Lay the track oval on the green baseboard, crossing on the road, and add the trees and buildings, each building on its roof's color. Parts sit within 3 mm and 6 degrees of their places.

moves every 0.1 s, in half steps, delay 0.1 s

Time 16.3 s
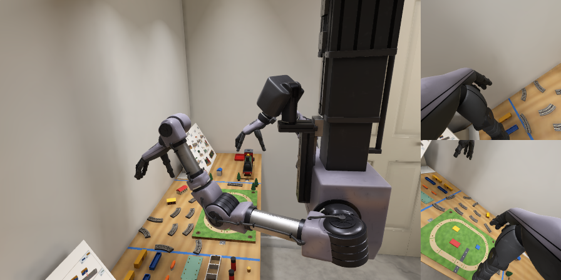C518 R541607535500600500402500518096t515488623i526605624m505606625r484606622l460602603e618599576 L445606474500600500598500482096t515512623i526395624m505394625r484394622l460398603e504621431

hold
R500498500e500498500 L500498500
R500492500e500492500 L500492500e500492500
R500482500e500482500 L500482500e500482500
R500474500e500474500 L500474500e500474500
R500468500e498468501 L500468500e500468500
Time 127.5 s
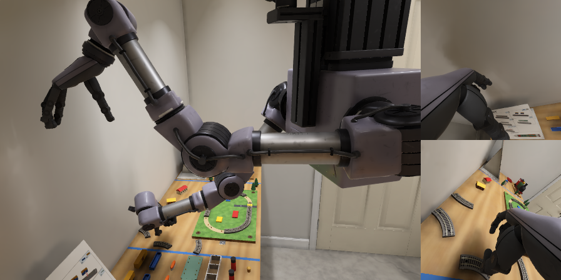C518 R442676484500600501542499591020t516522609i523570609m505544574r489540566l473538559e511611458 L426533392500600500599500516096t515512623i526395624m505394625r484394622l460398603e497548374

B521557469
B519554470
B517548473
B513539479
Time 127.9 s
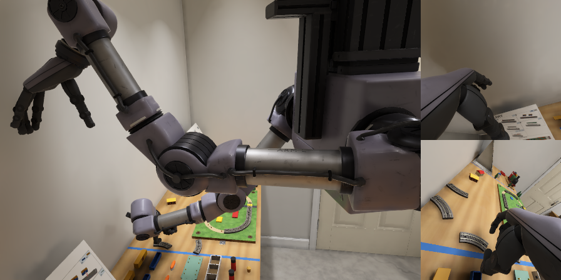C518 R444676471500600501550499586020t516522609i523570609m505544574r489540566l473538559e510611439 L420533381500600500600500507096t515512623i526395624m505394625r484394622l460398603e489548356

B509528485
B505516491
hold
R501498504
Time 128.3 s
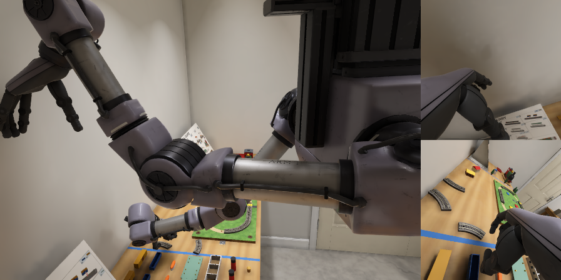C518 R445676465501600501554499584020t516522609i523570609m505544574r489540566l473538559e509611429 L417533376500600500600500503096t515512623i526395624m505394625r484394622l460398603e484548347

hold
hold
hold
R500482510500498500500
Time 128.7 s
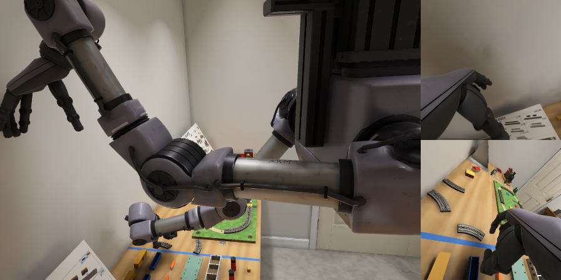C518 R445676466501600501554499584020t516522609i523570609m505544574r489540566l473538559e510611429 L417533377500600500600500503096t515512623i526395624m505394625r484394622l460398603e484548347

R499470522500496500500
R497488540500494500500
R497518549500494500500
R497548540500496500500
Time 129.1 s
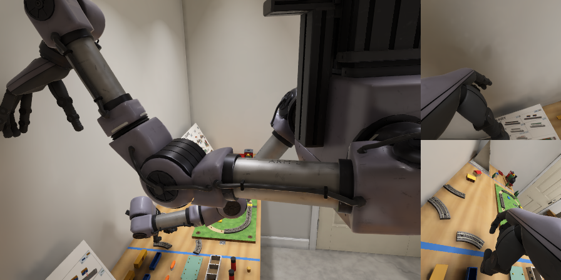C518 R445673472501600501551499586020t516522609i523570609m505544574r489540566l473538559e511611432 L417533377500600500600500503096t515512623i526395624m505394625r484394622l460398603e484548347

R497568520
R499566506500498502500
R500552502
R500532500
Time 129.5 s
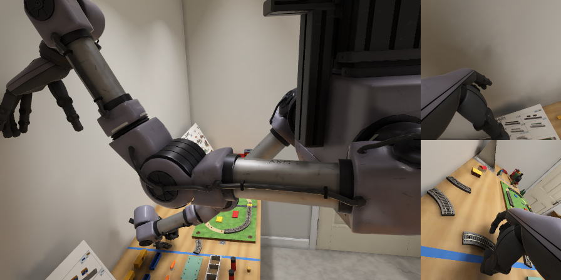C518 R444686476500600501549499587020t516522609i523570609m505544574r489540566l473538559e505607434 L417533377500600500600500503096t515512623i526395624m505394625r484394622l460398603e484548347

R500518500500500500500
hold
hold
hold
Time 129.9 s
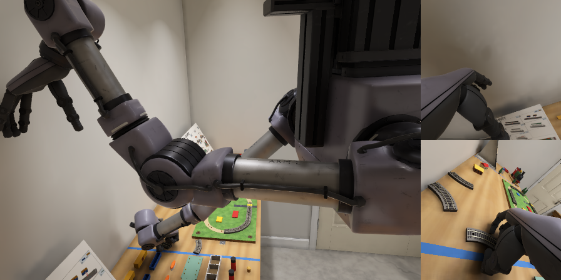C518 R444690476500600501549499587020t516522608i523570609m505544574r489540566l473538559e501603434 L417533377500600500600500503096t515512623i526395624m505394625r484394622l460398603e484548347

R502504500t500502500i500497500
Rt500506500i499494500
Rt500509501i499491501
Rt500509501
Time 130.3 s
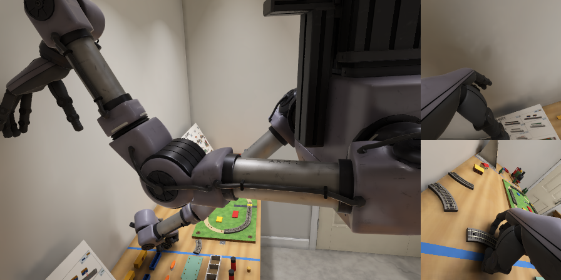C518 R444690476500600501549499587014t515526608i523566609m505544574r489540566l473538559e500602434 L417533377500600500600500503096t515512623i526395624m505394625r484394622l460398603e484548347

Rt500505501i500498501
Rt501497499i500499499m500500499r500500499
Rt501498498i500497497m500500497r500500497l500500497
Ri500497498
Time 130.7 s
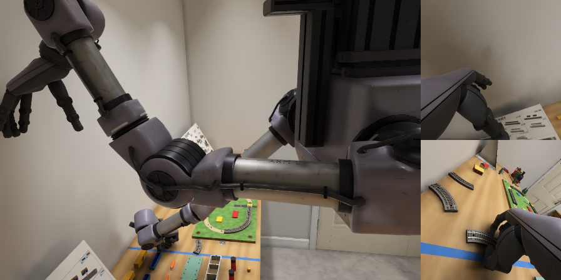C518 R444690477500600501549499587011t515528608i522563609m505544574r489540565l473538559e500602434 L417533377500600500600500503096t515512623i526395624m505394625r484394622l460398603e484548347

Rt500503500i499496499m500500497r500500497
Rm500500497r500500497l500500498
hold
Rm500500497r500500497l500500498
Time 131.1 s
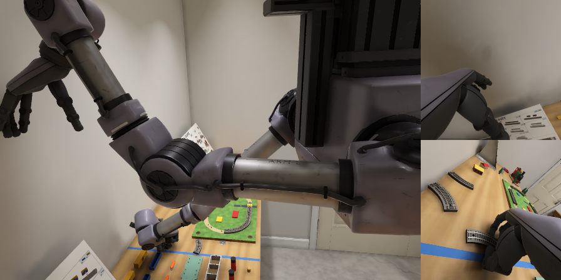C518 R444690477500600501549499587011t515527607i522562609m505544569r489540561l473538556e500602434 L417533377500600500600500503096t515512623i526395624m505394625r484394622l460398603e484548347

hold
Ri499496499m500500497r500501498l500501498
hold
R502500499
R502494499m500501498r500501499l500501499
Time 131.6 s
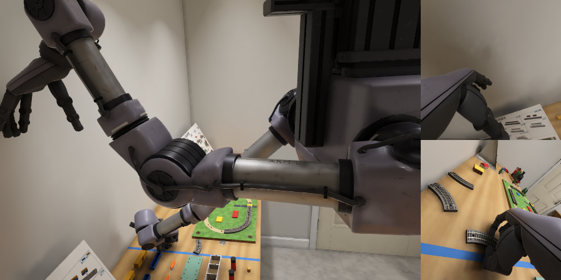C518 R444690477500600501549499587010t515528608i522562609m505544566r488541558l473539553e500602434 L417533377500600500600500503096t515512623i526395624m505394625r484394622l460398603e484548347

R502484499
R502462500500498500500
R506438501500494500500
R516424502500484500500
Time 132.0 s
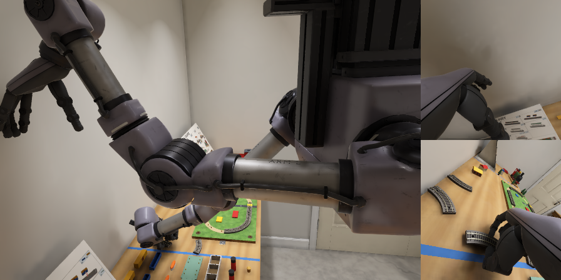C518 R444685476500600501549499587011t515527608i522562609m505545564r488542557l472539552e505607434 L417533377500600500600500503096t515512623i526395624m505394625r484394622l460398603e484548347

R530422503500470500500
R542426504500460498500
R555442502500450498500
R564454500500440500500
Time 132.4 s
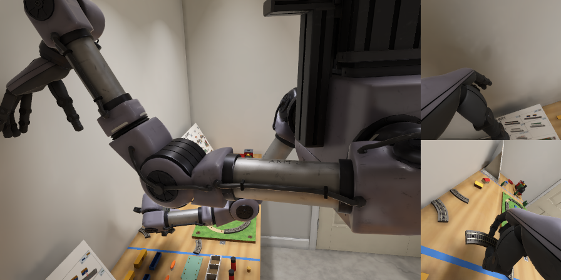C518 R450669477500600501531499595011t515527608i522562609m505545564r488542557l472539552e523619436 L417533377500600500600500503096t515512623i526395624m505394625r484394622l460398603e484548347

R569472495500436500500
R565482493500434500500
R566494489500432498500
R569500487500432498500
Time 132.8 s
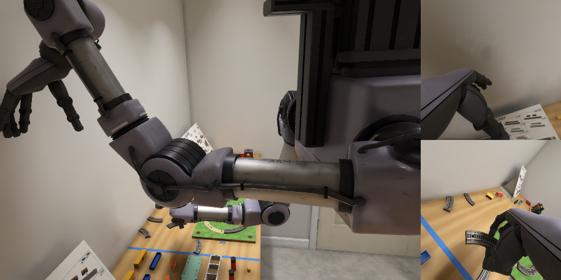C518 R464662476499600501485499599011t515527608i522562609m505545564r488542557l472539552e549626440 L417533377500600500600500503096t515512623i526395624m505394625r484394622l460398603e484548347

R566506482498434500500
R563510478498436501500
R562514473498436501500
R562518471500434500500
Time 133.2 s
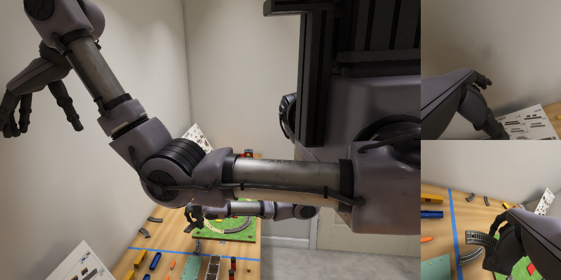C518 R478663472500600501439499579011t515527608i522562609m505545564r488542557l472539552e575625447 L417533377500600500600500503096t515512623i526395624m505394625r484394622l460398603e484548347

R561522469500434500500
R560526465498438501500
R553528467498444501500
R542528471498454500500
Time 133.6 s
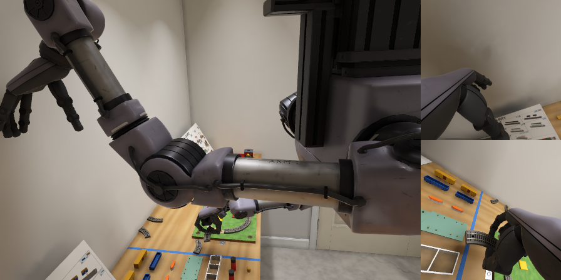C518 R491667465499600501409498541011t515527608i522562609m505545564r488542557l472539552e596616455 L417533377500600500600500503096t515512623i526395624m505394625r484394622l460398603e484548347

R530524478498468500500
R520520486498480500500
R510512494498490500500
hold
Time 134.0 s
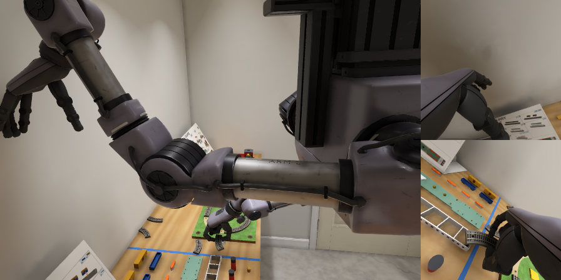C518 R498672460499600501401499516011t515527608i522562609m505545564r488542557l472539552e604611458 L417533377500600500600500503096t515512623i526395624m505394625r484394622l460398603e484548347

hold
hold
hold
B499497501
B498488505
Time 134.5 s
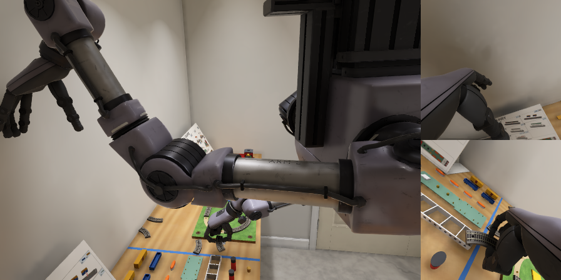C518 R498673460499600500401499515011t515527608i522562609m505545564r488542557l472539552e604611458 L417533377500600500600500503096t515512623i526395624m505394625r484394622l460398603e484548347

B496476511
R499500504 B494464517
B493454522
B492446525
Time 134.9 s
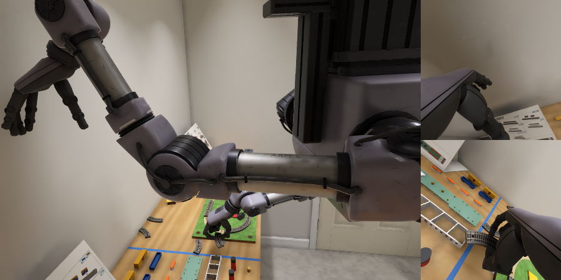C518 R497673466499600500401499512011t515527608i522562609m505545564r488542557l472539552e602611468 L418533381500600500600500506096t515512623i526395624m505394625r484394622l460398603e486548354

B491440528
B490436529
B490437529
B491440528
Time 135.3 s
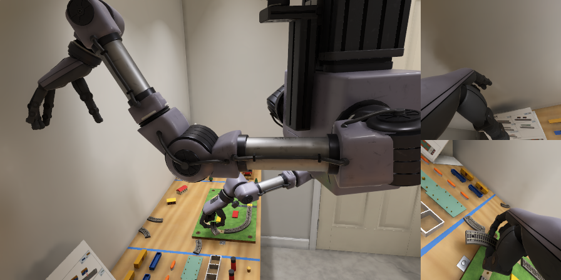C518 R492673486499600500400499504011t515527608i522562609m505545564r488542557l472539552e597611495 L421533394500600500599500514096t515512623i526395624m505394625r484394622l460398603e490548372

B492444527
B493451523
B494461518
B495471514
